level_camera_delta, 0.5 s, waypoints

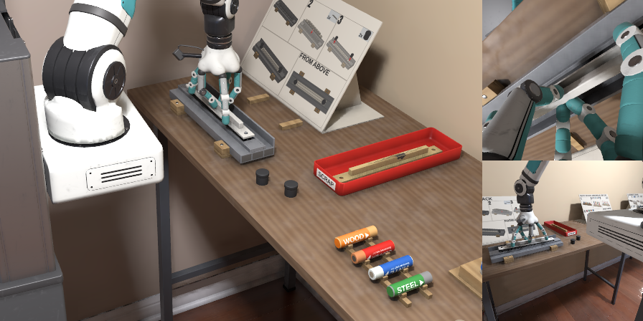R -35 881 1749, 0 100 0, 87 0 49, 8, tips 0 -11 146, 88 -28 145, 7 10 145, -7 10 146, -89 -29 145. Camera 1812, 1 51 86, 100 -2 0

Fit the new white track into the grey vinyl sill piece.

R500510500500500500498t500524482i500500500m490479485r510480485l500500500
